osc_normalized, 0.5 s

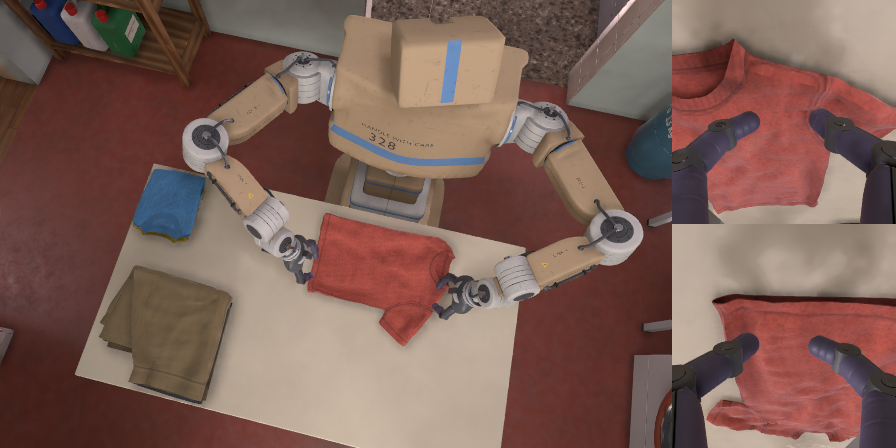R 416 -172 62, 0 33 -95, -100 0 0, 36, tips 0 -26 146, 0 26 146. L 419 171 62, 0 -33 -94, 100 0 0, 35, tips 0 26 146, 0 -26 147. Base. Camera 625 -63 1263, -27 -6 -96, -23 97 0

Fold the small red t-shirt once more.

[0.021, 0.007, -0.210, 0.215, -0.001, 0.005, 0.43, 0.000, 0.000, 0.000, 0.000, 0.000, 0.000, 0.025, -0.006, -0.209, -0.216, 0.006, -0.006, 0.43, 0.000, 0.000, 0.000, 0.000, 0.000, 0.000, 0.000, 0.000, 0.000]
